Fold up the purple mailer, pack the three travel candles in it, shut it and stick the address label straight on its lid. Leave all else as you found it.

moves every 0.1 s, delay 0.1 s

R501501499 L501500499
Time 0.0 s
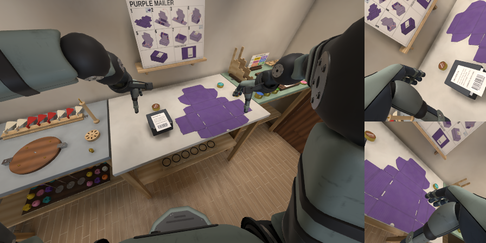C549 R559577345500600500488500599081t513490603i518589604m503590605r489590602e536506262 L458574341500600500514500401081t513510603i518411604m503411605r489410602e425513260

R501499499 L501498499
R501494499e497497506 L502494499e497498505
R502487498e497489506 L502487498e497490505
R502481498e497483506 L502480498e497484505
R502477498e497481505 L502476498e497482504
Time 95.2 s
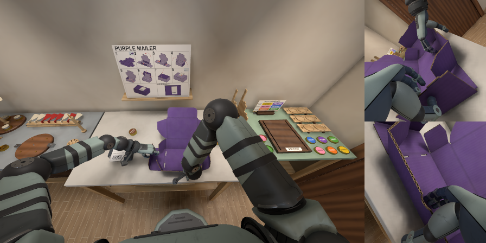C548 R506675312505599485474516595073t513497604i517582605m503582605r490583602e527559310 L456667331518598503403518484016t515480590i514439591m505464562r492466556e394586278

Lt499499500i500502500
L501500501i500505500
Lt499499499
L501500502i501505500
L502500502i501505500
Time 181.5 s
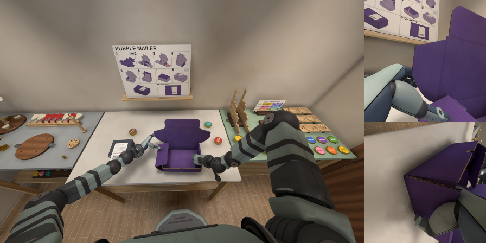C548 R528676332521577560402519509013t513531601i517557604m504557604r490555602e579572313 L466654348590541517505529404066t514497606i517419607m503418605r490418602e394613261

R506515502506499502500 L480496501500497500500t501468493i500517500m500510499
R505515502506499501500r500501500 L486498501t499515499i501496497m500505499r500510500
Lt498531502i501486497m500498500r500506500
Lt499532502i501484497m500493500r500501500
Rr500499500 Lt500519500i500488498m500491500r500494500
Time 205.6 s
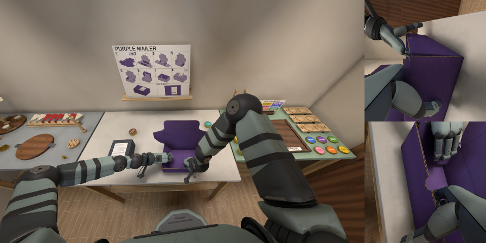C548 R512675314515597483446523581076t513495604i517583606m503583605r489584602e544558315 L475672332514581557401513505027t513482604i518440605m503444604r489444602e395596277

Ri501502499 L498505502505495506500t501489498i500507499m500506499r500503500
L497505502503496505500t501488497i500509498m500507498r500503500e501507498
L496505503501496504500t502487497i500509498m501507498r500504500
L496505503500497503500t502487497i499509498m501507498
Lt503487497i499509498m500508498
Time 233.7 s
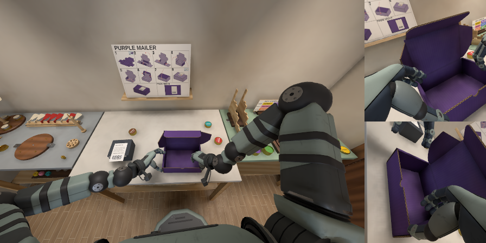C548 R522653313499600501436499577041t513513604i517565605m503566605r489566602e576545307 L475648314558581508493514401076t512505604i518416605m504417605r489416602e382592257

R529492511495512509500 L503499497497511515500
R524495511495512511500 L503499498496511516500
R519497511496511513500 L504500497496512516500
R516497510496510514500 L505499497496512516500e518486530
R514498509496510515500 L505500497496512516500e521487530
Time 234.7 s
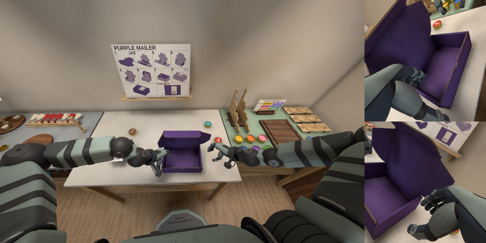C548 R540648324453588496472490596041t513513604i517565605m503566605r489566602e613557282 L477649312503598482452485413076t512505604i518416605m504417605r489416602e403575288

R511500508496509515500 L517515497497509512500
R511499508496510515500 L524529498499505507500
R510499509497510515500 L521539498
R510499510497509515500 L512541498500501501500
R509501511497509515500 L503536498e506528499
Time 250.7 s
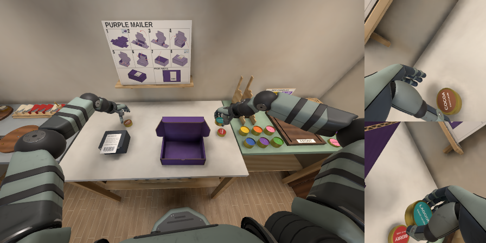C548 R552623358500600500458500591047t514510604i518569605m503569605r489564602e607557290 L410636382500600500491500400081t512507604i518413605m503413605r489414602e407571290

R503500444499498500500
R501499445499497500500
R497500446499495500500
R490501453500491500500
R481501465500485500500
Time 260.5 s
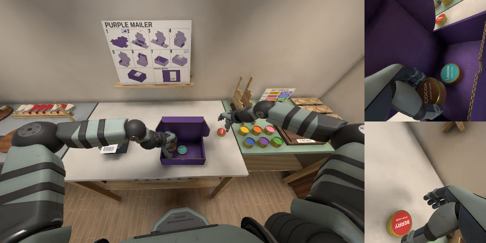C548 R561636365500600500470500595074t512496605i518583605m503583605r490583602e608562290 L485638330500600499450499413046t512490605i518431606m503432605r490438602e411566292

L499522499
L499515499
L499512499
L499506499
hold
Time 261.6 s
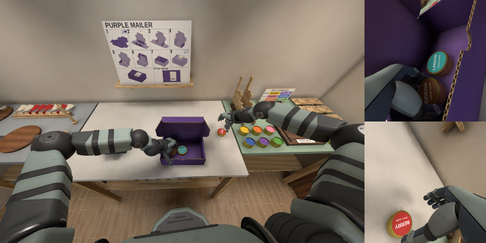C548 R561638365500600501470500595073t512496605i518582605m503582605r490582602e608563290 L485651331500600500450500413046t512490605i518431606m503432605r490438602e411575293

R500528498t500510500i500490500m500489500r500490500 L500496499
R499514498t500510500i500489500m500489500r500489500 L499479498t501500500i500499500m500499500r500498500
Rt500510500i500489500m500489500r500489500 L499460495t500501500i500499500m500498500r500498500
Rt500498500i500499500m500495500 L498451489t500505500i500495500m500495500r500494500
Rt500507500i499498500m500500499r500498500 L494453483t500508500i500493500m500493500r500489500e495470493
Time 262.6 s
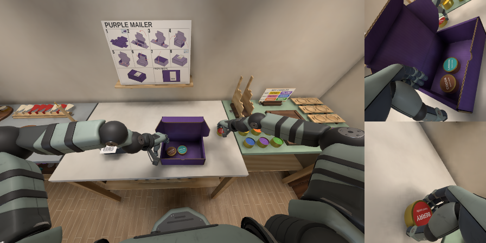C548 R561651364500600500470500595047t513509605i518569605m503569605r490564602e607568292 L471625320501600501449502414063t512499605i517423606m503423605r490423603e392561276

R500496499 L453491500507513495500
R500484499m500491498 L455491504508514494500
R500470499 L458492504508514495500
R500456499e503484494 L473495502505509497500
R500450497e504483492 L490498500502504499500
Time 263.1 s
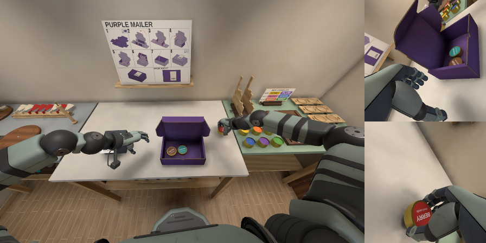C548 R561643364500600501470500595047t513509605i518568605m503568605r490562603e609564290 L449621321511599512432517429063t512498605i517423606m503423605r490423603e377568250

R499450489500499500500e506484489 L499499500
R497457477499497500500
R493473462499494500500
R490488451500493500500
R490498445500492500500
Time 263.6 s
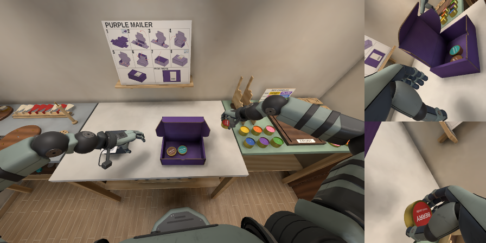C548 R559624355500600500465500594047t513509605i518568605m503568605r490562603e613559283 L448621321512599512431517430063t512498605i517423606m503423605r490423603e377568249

R489500446500491500500
R484500449499489500500
R479500455499486500500
R474501466500483500500
R470502478500482500500
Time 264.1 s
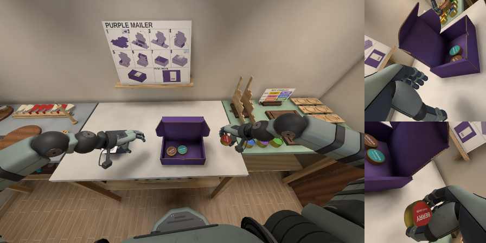C548 R552623329500600500449500586047t513509605i518568605m503568605r490562603e620563272 L448621322512599512431517430063t512498605i517423606m503423605r490423603e377568250

R467503485500481500500
R464503489500482500500
R458503494e475487536
R454503499499499500500
R458504505499509500500
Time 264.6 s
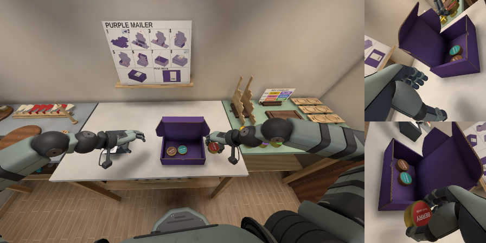C548 R532625322500600500427500568047t513509605i518568605m503568605r490562603e610556287 L448621322512599512431517430063t512498605i517423606m503423605r490423603e377568250

R467503509500516500500
R474502510501519500500
R478502509501518501500
R486501505501512501500
R495500501
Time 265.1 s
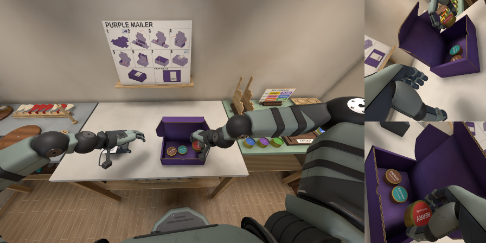C548 R517627326500600500447500585047t513509605i518568605m503568605r490562603e589548301 L448621321512599512431517430063t512498605i517423606m503423605r490423603e377568250

hold
L502499499
R501499499
hold
hold
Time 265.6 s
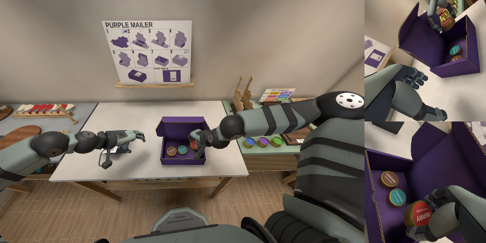C548 R516627326500600500449500586047t513509605i518568605m503568605r490562603e589547302 L448621321512599512431517430063t512498605i517423606m503423605r490423603e377568250

L501500499
L502499499
hold
L501499499
hold
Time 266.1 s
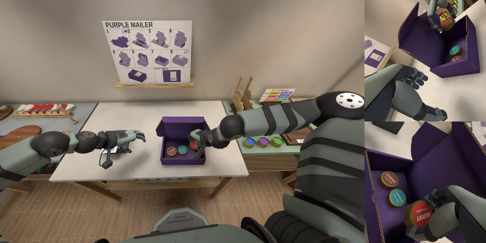C548 R516627326500600500449500586047t513509605i518568605m503568605r490562603e589547302 L448621321512599512431517430063t512498605i517423606m503423605r490423603e377568250

R501508504
R502525513
R503538516e502532510
R502542510e501536510
R501537503e500528507
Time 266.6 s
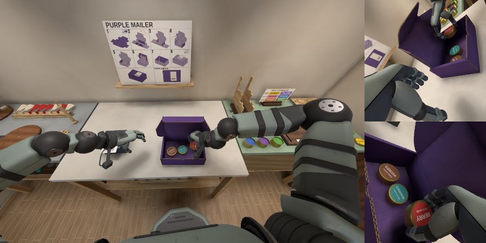C548 R517640331501600500449500586047t513509605i518568605m503568605r490562603e589558305 L448621321512599512431517430063t512498605i517423606m503423605r490423603e377568250

R501527499e499521505
R500517499
R500513499
R500509499
R501504499
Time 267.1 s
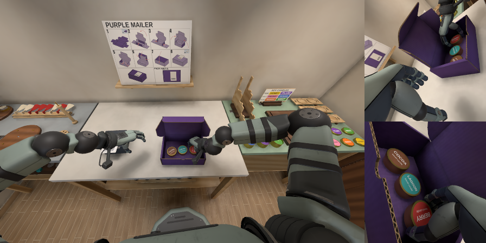C548 R517650332501600500449500586047t513509605i518568605m503568605r490562603e589565307 L448621321512598512431517430063t512498605i517423606m503423605r490423603e377568250

hold
hold
hold
Rt500511499i500494499m500496499
Rt499500500i500499500m500499500
Rt500499500i500501500m500501500r500501500
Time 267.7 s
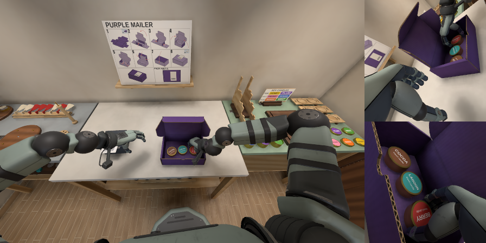C548 R517651332500600500449500586048t513508605i518568605m503568605r490562603e589565306 L448621321512599512431517430063t512498605i517423606m503423605r490423603e377568250

Ri500501500
Rt501500500i500501500m500501500r500502500
R500500499i500501500m500501500r500502500
Rt500496500i500505500m500506500r500506500
Rt500493500i500508500m500508500r500511500
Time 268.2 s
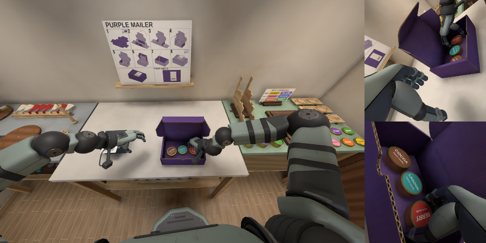C548 R517651332500600500449500586052t513506605i518570605m503570605r489564603e589565307 L448621321512599512431517430063t512498605i517423606m503423605r490423603e377568250

Rt500495500m500506500r500513500
Rt500498500i499503500
hold
hold
R501488499
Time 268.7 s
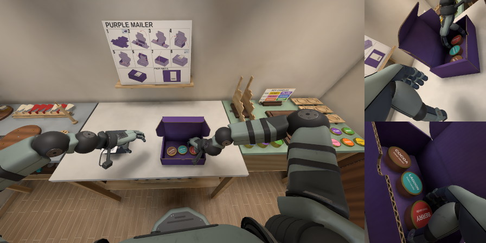C548 R517651332500600500449500586064t513501605i517577605m503577605r489578603e589565307 L448621321512599512431517430063t512498605i517423606m503423605r490423603e377568250

R501469498
R501455494
R502452486500499500500
R507459482500495500500
R515470482500489500500
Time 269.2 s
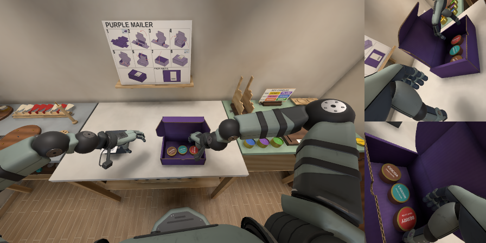C548 R518631327500600501446499584064t513501605i517577605m503577605r489578603e592552302 L448621321512598512431517430063t512498605i517423606m503423605r490423603e378568250

R521482484499484500500
R524490487499482500500e539514470
R526493489500483500500e540519467
R531493489502483501500
R537492492503488503500
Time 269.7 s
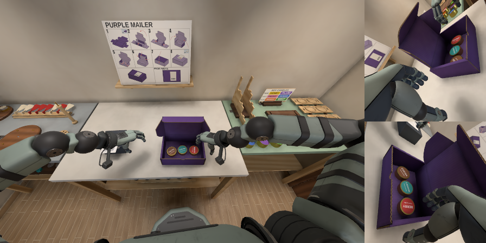C548 R530625321499600501424499565064t513501605i517577605m503577605r489578603e612558284 L448621321512599512431517430063t512498605i517423606m503423605r490423603e377568250

R544491497505496505500
R549490502506504506500
R551490505507509508500
R540493504506509507500
R520497501
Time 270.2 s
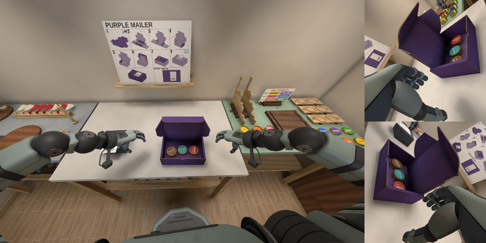C548 R551621322489599511427484567064t513501605i517577605m503577605r489578603e625572260 L448621322512599512431517430063t512498605i517423606m503423605r490423603e377568250

hold
R499499501
hold
B496498499
B485492497
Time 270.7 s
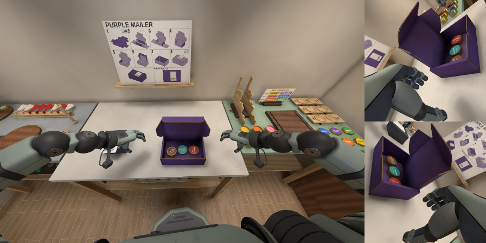C548 R554621322488598512429483568064t513501605i517577605m503577605r489578603e627576253 L448621321512599512431517430063t512498605i517423606m503423605r490423603e378568250

B471485495
B460479494
B455476493
B458478493
B469483495
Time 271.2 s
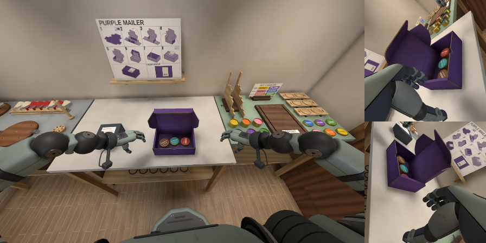C548 R553620323487598513429482568064t513501605i517577605m503577605r489578603e626576255 L448620322512598513431517430063t512498605i517423606m503423605r490423603e376568251

B485492497
hold
hold
hold
hold
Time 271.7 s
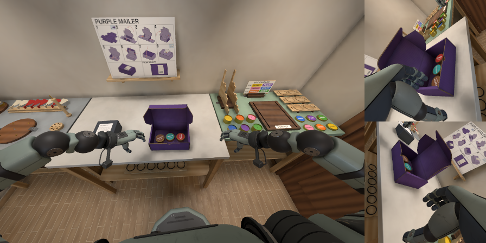C548 R554621323488599512429483568064t513501605i517577605m503577605r489578603e627576253 L448621322512599512431517430063t512498605i517423606m503423605r490423603e378568250

hold
hold
hold
hold
R490489516498499504500t500498500i500502500m500503500r500502500 L493489515498500496500t500503500i500497500m500497500r500497500
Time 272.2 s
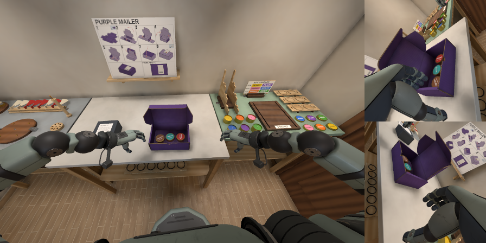C548 R554621323488598512429483568064t513501605i517577605m503577605r489578603e627576254 L448621322512599512431517430063t512498605i517423606m503423605r490423603e377568250

R481477531495499508500 L487477529496500492500
R476472540494499509500i500502500 L483471538494499490500
R476473541494499509500 L483473539494499490500
R476473539494499510500 L484472537494499490500
R476472538494499510500 L485472536495499490500
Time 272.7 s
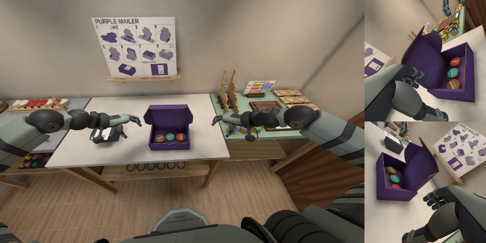C548 R544609339475597503430480569068t513499605i517579605m503580605r489579603e622564269 L442609337526596504434521428068t512501605i517421606m503420605r489420603e380565256

R476472538495499510500 L485471537495499490500
R476473539495499509500 L486473538495500491500
R475476539496499508500 L495476539495500493500
R472479539497499506500 L506479539497499495500
R469483538 L518482538499499497500
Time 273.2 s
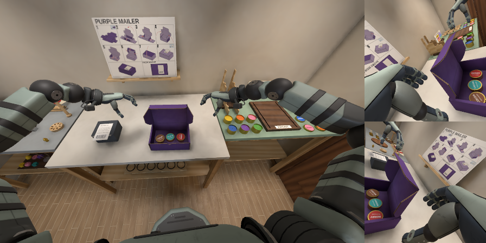C548 R529595362459591492433475570068t513499605i517579605m503580605r489579603e605553290 L437595359542591496438525425068t512501605i517421606m503420605r490420603e393558275

R469486534499500501500e461495533 L524487534
R479491521e474499521 L518492521
R492496507
hold
hold
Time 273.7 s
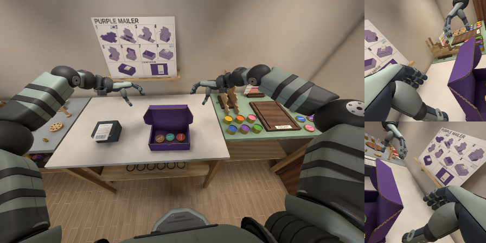C548 R520592371458591491433476570068t513499605i517579605m503580605r489579603e595551298 L444591368542590496439525425068t512501605i517421606m503420605r490420603e403555283

hold
hold
R500501500 L500501500
R501501500 L500501499
hold
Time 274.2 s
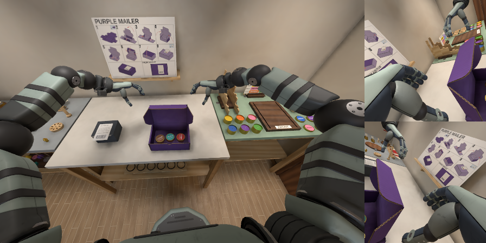C548 R520592371458591492433476570068t513499605i517579605m503580605r489579603e595551299 L444592369542590496439525425068t512501605i517421606m503420605r490420603e402555284

hold
hold
R494509498 L506509498
R488519497501500500500 L512519498e499515504
R485525497 L515525498e499520505
R485525497 L515525498501500500500
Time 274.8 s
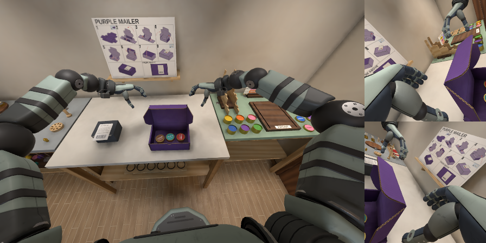C548 R517597371459591492433475570068t513499605i517579605m503580605r489579603e594554301 L447597369542590496439525425068t512501605i517421606m503420605r490420603e402560284

R485525496 L515524497
R485523496501500501500 L515522497
R485514497 L515513498
R485505498 L515505499
R485499498 L516499499
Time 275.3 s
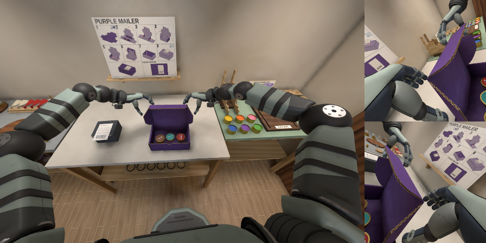C548 R509607370458590493433474570068t513499605i517579605m503580605r489579603e591558303 L454607368542591496439526425068t512501605i517421606m503420605r490420603e401565285

R485498498 L516499498
R485499498 L515499499
R485500497502500500500t500501500 L514500498502500500500t501499500
R491502490508500500500 L510503491508500500500t501498500
R497505482515500500500t500502500 L504506482515500500500
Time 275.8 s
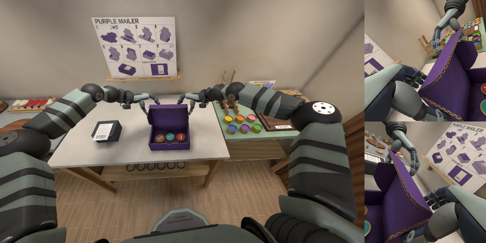C548 R502607369458591495433473569070t512497604i517579605m503580605r489579603e588558305 L462607368542591498439527426070t512503604i517421606m503420605r490420603e401567285

R501507477519501501500 L501507477519500500500t501497500
R501507477520501501500t501502500 L501507476520500500500
R501510479520500501500 L501509478520500500500
R501513482519500501500e514521493 L501511481519500500500t502499500
R501515482519500501500t502501500e512524494 L501514482519500500500
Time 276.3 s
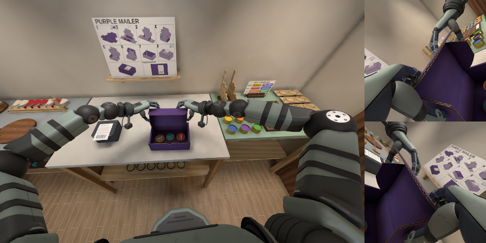C548 R502612360457587525434451556068t512499604i517580605m503580605r489580603e599564300 L463611359541587528438549439068t512500604i517420606m503420605r490420603e388575272

R500515483519500500500e510524495 L501515483520500500500
R500516484520499500500 L500516484520500500500
R500517485520499501500 L500517486520500501500i501501500
R501517487520500501500 L500517487520500501500e497523488
R502518488519500501500 L499517488519500501500t500500501e499525489
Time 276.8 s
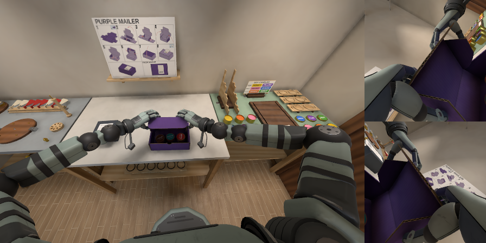C548 R502618353455572553434433536069t513499604i517580605m503580605r489580603e602577298 L463618352540572557437567459068t513500604i518420605m503420605r490420603e383585263

R505517489518500500500i501498501 L496516489518500501500e500521491
R510517490518499499500 L492517490517501501500
R514517492517497497500t500501501 L487517491516503503500t500499500
R515519492516495495500i500498500 L486518491515504506500
R510521493516495493500t499500500i500498500 L491520492515505508500
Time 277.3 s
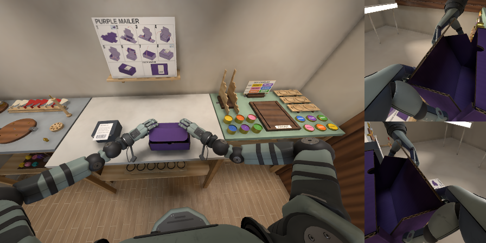C548 R506625349455555570433427515068t513500604i518580606m503580605r489580603e603587296 L460625348540555574435573480068t513501605i518420605m503420605r490420603e383592259

R503522494516494492500t499499500 L498521494515505509500t499501500i499500500
R499515496510496495500 L502514497510504506500
R500504499i500499500 L501504499503501502500
R502491501494502503500 L499490501494498496500
R504482502488504506500 L496480502488496493500
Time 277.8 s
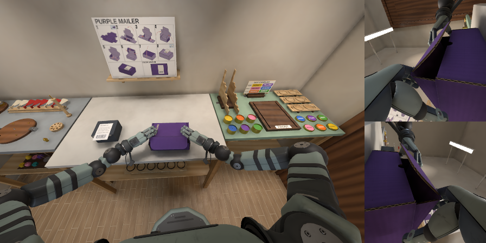C548 R508633347455545577427432496068t513499605i518579605m503580605r489580603e602591295 L458633346539545581426568498068t512501605i517420605m503420605r490420603e384595259

R506476504484505507500 L494475503485495492500
R508474504483505506500 L492475503483495493500
R511473504482503504500 L490474503482497495500
R514473503482502502500i500501500 L487473503482498497500
R522471503482501501500 L479471501482499499500
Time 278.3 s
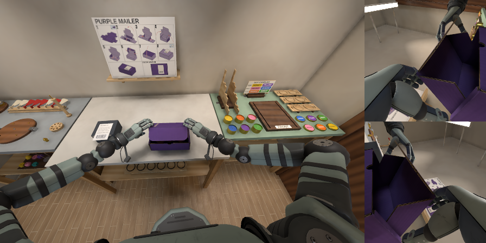C548 R511622349455560566434428521068t513499605i518578605m503580605r489580603e608581292 L454622347540560570436572474068t512501605i517420605m503420605r490420603e380587255

R526471502483501500500 L474471500483500499500
R519480500489500500500 L481480499489500500500
R508492499
R501500500
hold
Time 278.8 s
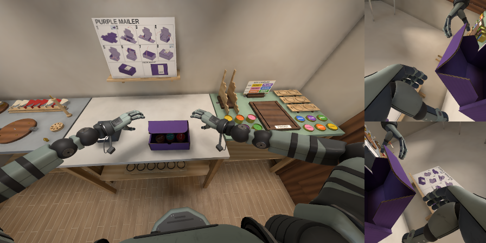C548 R520612350455573552434434537068t513499605i518579605m503580605r489580603e615571283 L445612348540573555437566458068t512501605i517420605m503420605r490420603e377579251

hold
hold
R500499497 L500498498
R500499497 L501498498
L501498498
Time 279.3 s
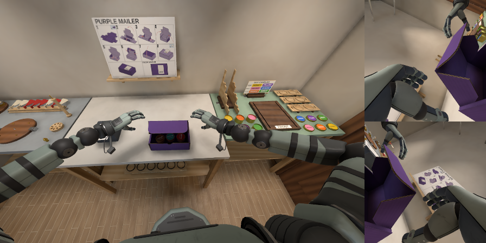C548 R520612350455573552434434537068t513499605i518579605m503580605r489580603e616571282 L445612347540573555437566458068t512501605i517420605m503420605r490420603e377578251

hold
R500499499
hold
R499496498498501500500t500501500i500498500m500497500r500498500 L499502498499502500500
R497489495495502502500t500503500i500496500m500495500r500496500e500499499 L496508496496508502500
R495482493492502504500i500496500 L494512493494514504500e503501509
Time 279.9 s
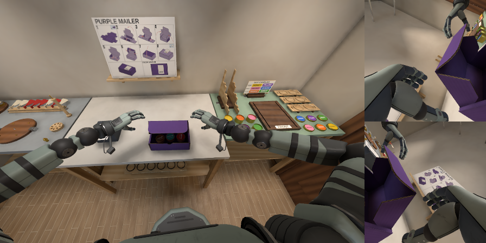C548 R520612349456574551434435538068t513499605i518579605m503579605r489579603e616571282 L445612347540574554437565458068t512501605i517420605m503420605r490420603e377578251

R494480492490503504500t500503500i500496500m500495500r500496500 L493514492493516505500
R494480493489503504500t500503500i500496500r500496500 L493516491493516505500
R494480493490503504500t500503500 L493515492493516505500
R494480493490503504500t500503500 L493516492493516505500
R494479492490503504500t500501500 L493515492493516505500
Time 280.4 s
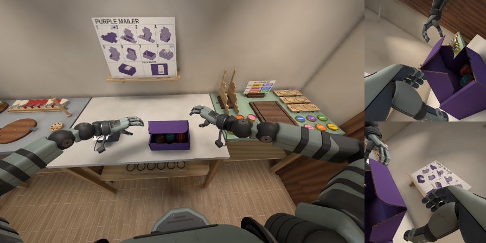C548 R517603346453578540441438552057t513504605i518573605m503573605r489573603e616567281 L442620343546582533423556470068t512501605i517420605m503420605r490420603e379578256

R492481492490502504500t500505500i500496500m500498500 L494515492493516505500
R486484493490502504500t500499500i499500500m500499500 L496516492493517505500
R479490495492502503500t500501500i500501500 L502517496494515505500
R473499498m500501500 L514519503495511504500
R471507501498500500500 L521520507497507503500
